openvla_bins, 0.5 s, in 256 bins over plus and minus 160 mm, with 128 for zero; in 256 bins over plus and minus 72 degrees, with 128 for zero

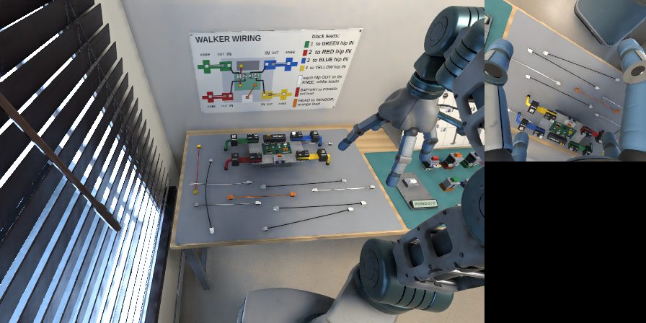R 343 -28 550, 0 66 75, -98 -14 13, 160, tips 0 -93 158, 93 0 158, 0 93 158, -93 0 158. Base. Camera 765, 0 -67 -75

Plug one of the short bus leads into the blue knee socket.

128 128 128 128 128 128 255 128 128 128 128 128 128 128 128 128 128 128 128 182 129 132
